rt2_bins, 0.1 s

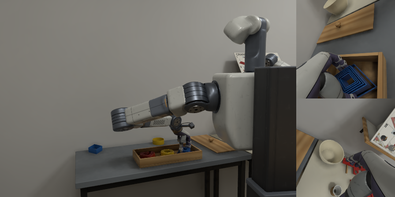R 556 -285 1141, 0 0 -100, 100 0 0, 96, tips 15 -12 123, 21 106 124, 4 106 125, -13 107 122, -28 104 102. L 479 172 840, 0 0 -100, -77 63 0, 58, tips 14 -8 124, 24 -81 125, 7 -81 125, -10 -43 56, -22 -42 51. Base. Camera -766 446 1281, 99 -5 -11, -6 -100 -3

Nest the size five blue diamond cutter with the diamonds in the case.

0 128 128 128 128 128 128 0 128 128 128 128 128 128 128 128 128 128 128 128 128 128 128 128 128 128 128 128 128 105 128 131 128 128 126 128 128 126 128 128 128 128 128 128 128 128 128 128
